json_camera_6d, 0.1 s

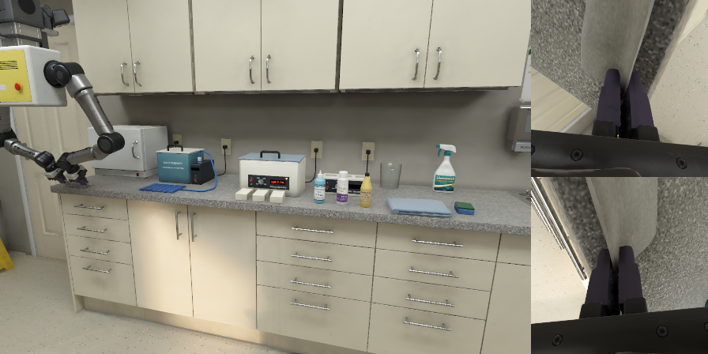R -1073 32 1838, 15 70 70, 23 -72 66, 5. L -1224 22 1880, 15 70 70, -23 71 -67, 5. Base. Camera 459, 0 -98 -21
{"right": {"position": [-1.073, 0.032, 1.838], "rotation": [-0.961, -0.060, 0.268, 0.229, -0.715, 0.660], "gripper": 0.005}, "left": {"position": [-1.224, 0.022, 1.880], "rotation": [0.963, 0.059, -0.263, -0.226, 0.712, -0.665], "gripper": 0.005}, "base": [0.000, 0.000, 0.000]}

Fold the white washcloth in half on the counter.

{"right": {"position": [-1.076, 0.048, 1.827], "rotation": [-0.961, -0.055, 0.270, 0.196, -0.825, 0.530], "gripper": 0.000}, "left": {"position": [-1.228, 0.038, 1.868], "rotation": [0.963, 0.056, -0.264, -0.193, 0.827, -0.528], "gripper": 0.000}, "base": [0.000, 0.000, 0.000]}
